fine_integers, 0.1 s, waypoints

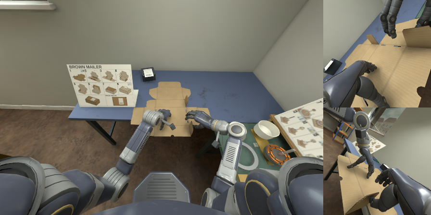R 431 -177 856, 33 36 -87, 58 65 49, 47, tips 15 19 124, 21 79 125, 4 84 125, -12 82 122, -28 84 109. L 472 -26 794, 4 -2 -100, -87 50 -4, 96, tips 15 13 122, 21 -106 124, 4 -106 125, -12 -107 122, -28 -103 103. Base. Head 0 53. Camera 105 -1 1432, 61 0 -79, 0 -100 0
43117,-17736,85562,10233,26837,6980,4716,1549,1940,12389,2092,7946,12541,412,8364,12531,-1237,8181,12161,-2763,8383,10901,47171,-2568,79435,-15580,27000,-534,9600,1487,1282,12184,2107,-10556,12419,415,-10617,12514,-1247,-10703,12178,-2791,-10291,10306,0,0,0,13,9181

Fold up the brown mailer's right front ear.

44317,-13387,84496,6701,29214,5855,5302,1509,1433,12413,2096,7990,12543,412,8084,12531,-1236,7884,12161,-2761,8083,10901,47080,-2525,78715,-15576,27160,-283,9600,1485,1549,12074,2099,-10569,12465,483,-10943,12534,-1238,-10651,12186,-2810,-10454,10274,90,-9,-1,54,9168
